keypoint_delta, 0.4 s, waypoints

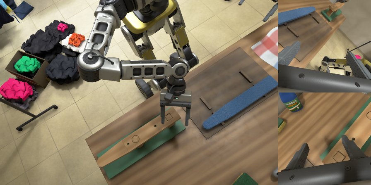R 4 842 232, -9 71 -70, -99 0 13, 78. L 350 784 668, -62 46 -64, -79 -35 51, 110. Base. Camera 998, -14 91 39, 99 16 0

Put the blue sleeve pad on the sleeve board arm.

R519508513572498550581498461 L500500500 B500500500
